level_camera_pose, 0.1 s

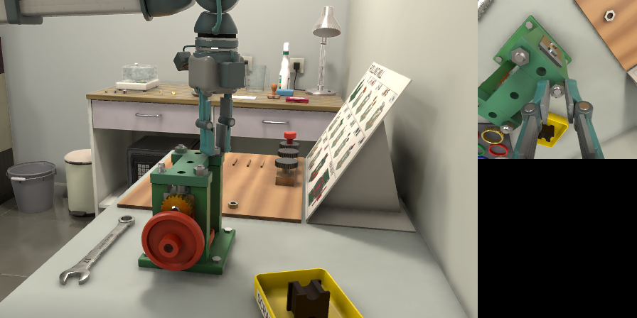R -32 172 677, 0 100 0, 75 0 66, 18. Base. Camera 336, 1 28 96, 100 -3 0
R492543419500600500575500566018 B500500500

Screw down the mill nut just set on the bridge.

R492543419500600500575500566000
